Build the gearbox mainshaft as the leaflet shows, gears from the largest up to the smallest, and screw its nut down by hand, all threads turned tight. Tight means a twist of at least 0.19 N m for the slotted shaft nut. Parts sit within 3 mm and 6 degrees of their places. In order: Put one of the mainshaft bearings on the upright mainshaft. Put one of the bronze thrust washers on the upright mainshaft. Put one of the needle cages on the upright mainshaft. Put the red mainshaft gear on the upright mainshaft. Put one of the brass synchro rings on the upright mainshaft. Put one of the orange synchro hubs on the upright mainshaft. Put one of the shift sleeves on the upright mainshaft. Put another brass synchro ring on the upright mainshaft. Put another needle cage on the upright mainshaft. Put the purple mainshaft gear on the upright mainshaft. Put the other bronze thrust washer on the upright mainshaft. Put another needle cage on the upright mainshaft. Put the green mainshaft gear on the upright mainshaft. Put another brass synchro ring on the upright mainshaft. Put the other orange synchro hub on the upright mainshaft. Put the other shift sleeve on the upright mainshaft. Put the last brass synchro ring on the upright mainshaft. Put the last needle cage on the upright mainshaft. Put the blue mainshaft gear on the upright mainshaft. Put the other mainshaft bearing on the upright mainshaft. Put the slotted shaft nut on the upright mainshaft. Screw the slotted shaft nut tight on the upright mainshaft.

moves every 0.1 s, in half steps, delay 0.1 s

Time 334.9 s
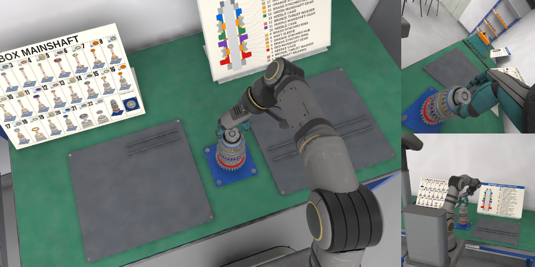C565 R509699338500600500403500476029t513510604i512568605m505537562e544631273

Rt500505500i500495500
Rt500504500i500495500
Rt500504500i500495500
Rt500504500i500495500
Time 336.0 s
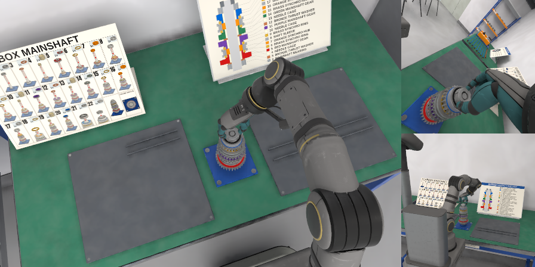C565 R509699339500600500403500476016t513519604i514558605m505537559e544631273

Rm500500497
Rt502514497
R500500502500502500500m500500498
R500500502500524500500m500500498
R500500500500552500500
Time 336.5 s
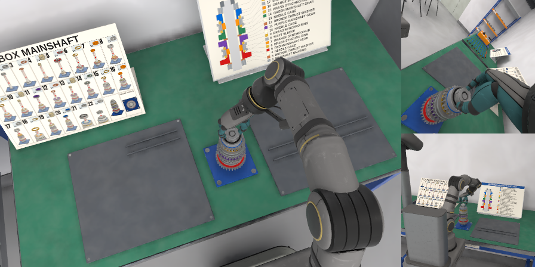C565 R509699338500600500403500477017t512519604i513559606m505537555e544631273

R502500500500572500500
R502500500500580500500m500501498
R502500500500582500500t503517496i502483495
R502500500500582500500t503520494i502480493
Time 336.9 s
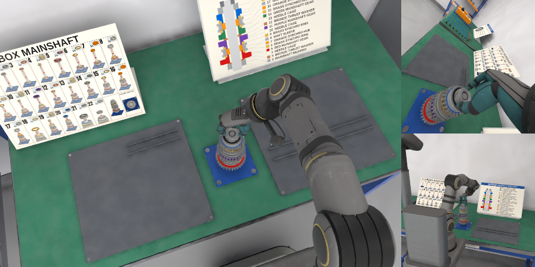C565 R509699339500600500402500521017t512519604i513559606m505537553e544627265

R500500500500582500500t504523493i503477492
R500500500500582500500t504525492i504475491
R502500500500582500500t503528490i505472489
R502500500500582500500t504529490i505471488
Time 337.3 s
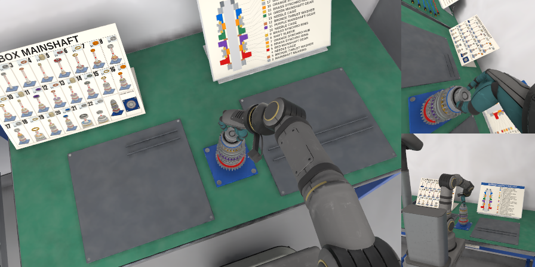C565 R509699339500600500426500567016t513519604i513559605m505538552e544623253

R500500498500580500500
R500500500500578500500
R500500500500568500500
R500500500500558500500
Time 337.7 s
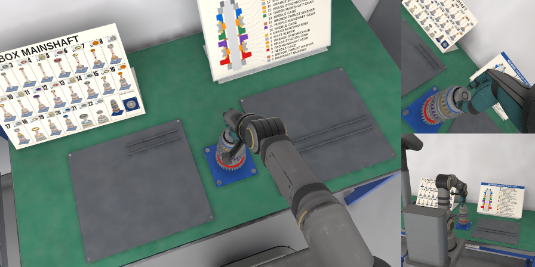C565 R509699339499600500467500594016t514520604i512559605m505538552e543622246

R500500500500548498500
R500500500500546498500
R500500500500544498500
R500500500500544500500
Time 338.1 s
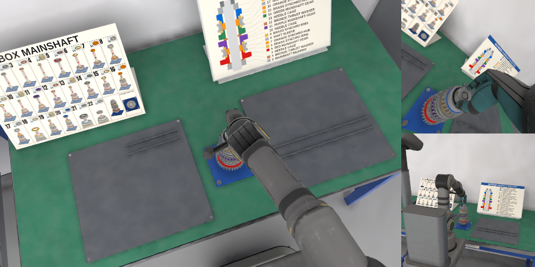C565 R509699339499600500497500600016t513520604i512559605m505538552e542622246

R500500500500544500500
R500500500500546498500
R500500500500546498500
R500500500500544498500
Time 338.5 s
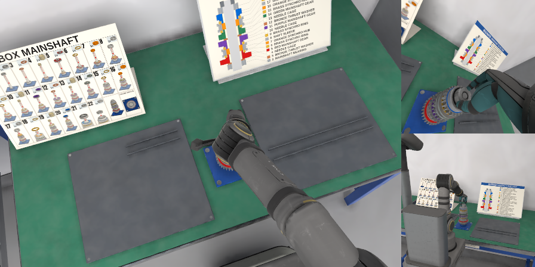C565 R509699339499600500525500597016t513520604i512559605m505538552e541623248

R500500500500544498500t502528489
R500500500498544498500
R500500500498546500500
R500500500498544500500
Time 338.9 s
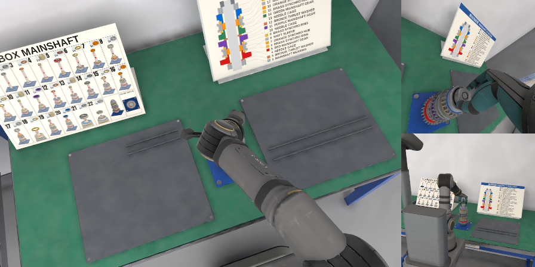C565 R509699339500600500551500586016t513520604i512559605m505538552e539623253

R500500500500544500500
R500500500500544498500
R500500500500544500500
R500500500498544500500
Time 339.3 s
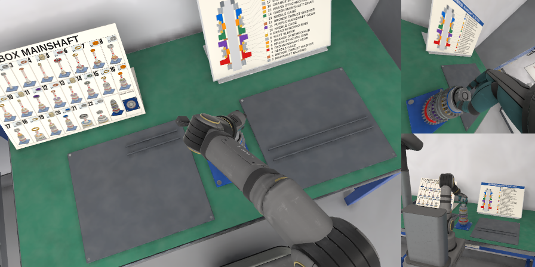C565 R509699339500600501573500569016t513520604i512559605m505538552e537625258

R500500500498544500500
R500500500500544500500e488518537
R500500500500544500500
R500498500500544500500
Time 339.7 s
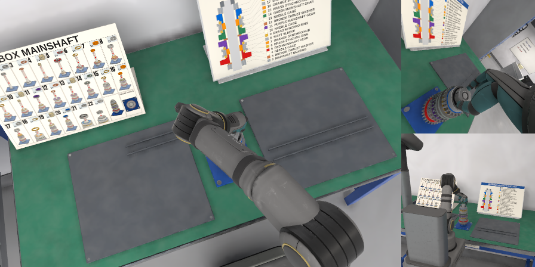C565 R509699339500600500589500546016t513520604i512559605m505538552e534628265

R500498500498546500500
R500500500500544500500t502525492i505473490
R500500500500544500500t503528490i506471488
R500498500500544500500t502525492i505473490
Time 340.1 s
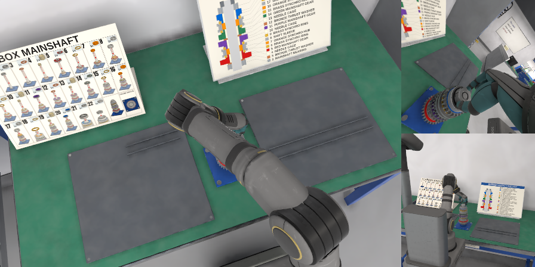C565 R509699339500600500598500519016t512520604i512559605m505538552e531631271

R500498500500544500500t503528490i506471488
R500500500500544500500
R500500498500544500500
R500500498498544502500
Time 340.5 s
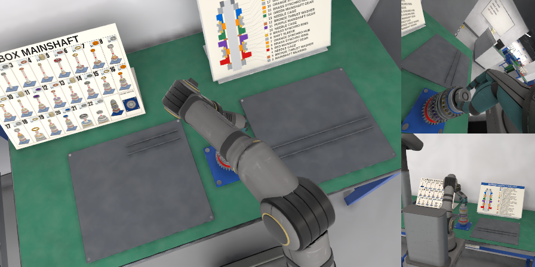C565 R509699339500600501600500492016t510520604i512559605m505538552e529635276

R500498498498536502500
hold
R498498496500508500500t508528490
hold
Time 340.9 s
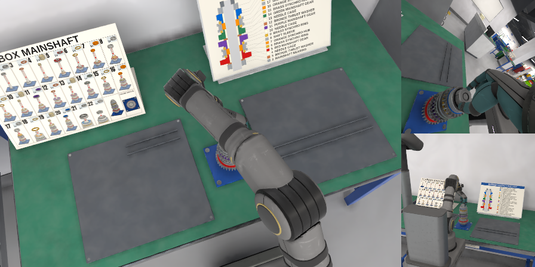C565 R509699339500600500596500474016t508520604i512558605m505538552e527639280

hold
Rt509529490
R498498496500508500500
R498498496500514500500
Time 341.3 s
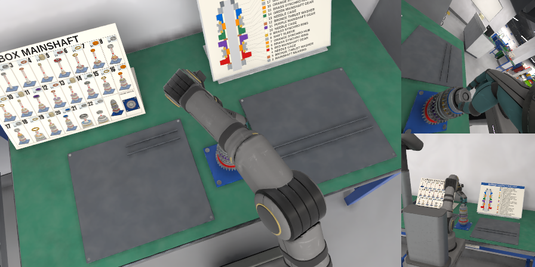C565 R509699339500600500596500473016t509520604i512558605m505538552e527639280

R498498496500518502500
R498498496500520502500t510529489i505472488
R498498496500520502500
R498498498500520500500
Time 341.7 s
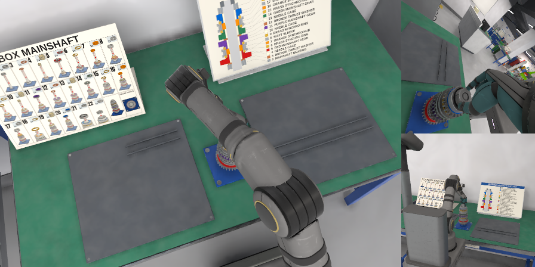C565 R509699339500600500593500463016t509520604i514558605m505538552e527640281

R500500500500520500500
R500500500500520500500
R500498500500520502500t511528490i501471488
R500498500500520502500
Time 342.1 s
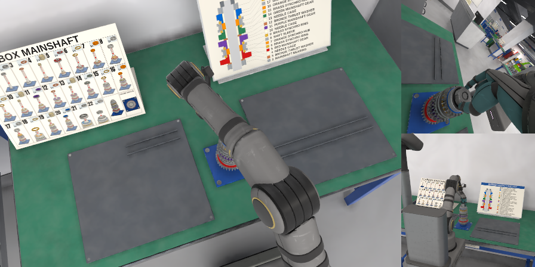C565 R509699339500600500588500452015t508520604i517558605m505538552e526642283

R500498500500522502500t514529489
R500498500500520500500
R500498500500516500500
R500498500500512500500t516529489
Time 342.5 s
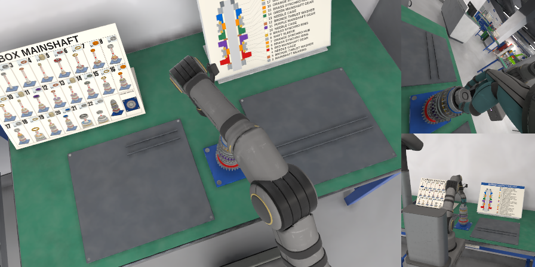C565 R509699339500600500582500443015t507520604i516558605m505538552e526643284

R500498500500496500500
Rt518529489
hold
Rt518529488i501471487
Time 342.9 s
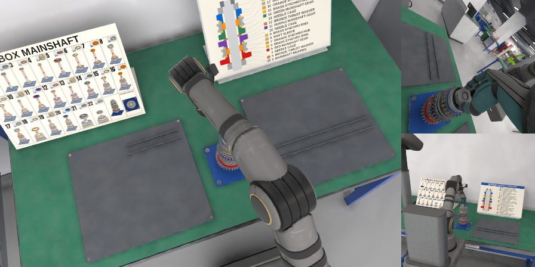C565 R509699339501600500583499444015t508520604i517558605m505538552e526644284

hold
Rt510515497i499483495
Rt501500500i501500500
Rt500499500i500501500
Rt501499500i501502500
Rt501498500i500501500
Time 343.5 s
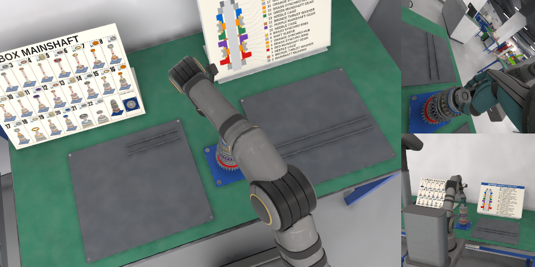C565 R509699339501600500583500444018t507518604i517560606m505538552e526644284

Rt501497500i500502500
R502500500t503490500i498509500m500499504
Rt505489500i498512499m500498506
Rt504493500i496510499m500498506
Rt503498500i497502499m500500505
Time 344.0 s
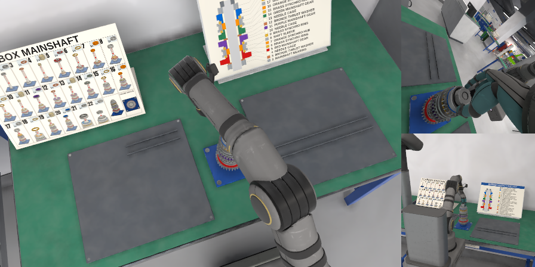C565 R509699339501600500583500444029t509511604i516568606m505537555e526644284

R502488500t502497500i498502500m500501504
R504466498t501495500i499503500m500501503
R508444490500496500500m500500502
R515430479500486500500
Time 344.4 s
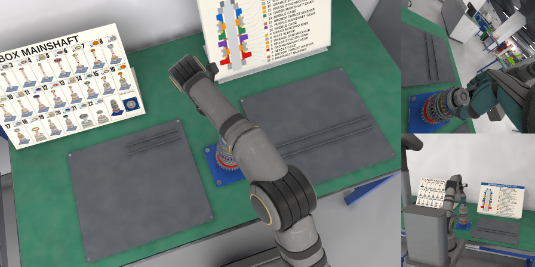C565 R509697338501600500583500444036t513506604i513573605m505537561e526643284

R524432469500476500500m500500501
R528440463500468502500
R532452462500464500500
R532460458500464500500
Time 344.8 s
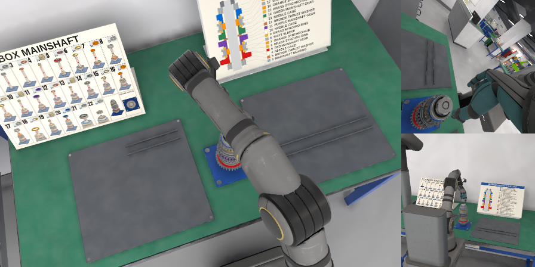C565 R513685334500600501589500454040t513503604i513575605m505537562e529636276

R532464456500464500500
R534466454498464500500
R536468454498466500500
R534470458498472500500
